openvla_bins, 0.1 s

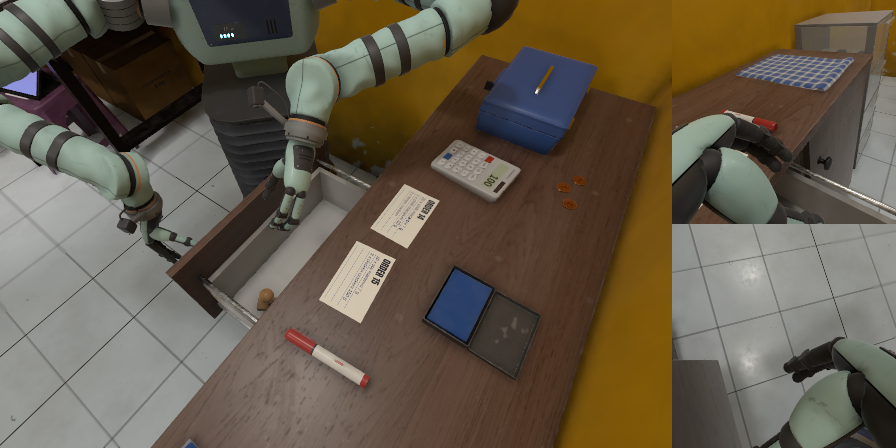R -321 59 706, 67 55 50, -73 36 59, 81, tips 13 -10 103, 18 89 104, 3 90 105. L -102 -25 536, -55 62 56, -33 -77 54, 50, tips 13 -8 105, 18 -70 106, 3 -70 105. Camera 1313, -4 -56 -83

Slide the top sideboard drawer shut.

128 128 128 128 128 128 255 128 128 128 128 128 128 128 128 128 128 128 128 128 128 128 159 128 128 128 128 128 128 128 128 128
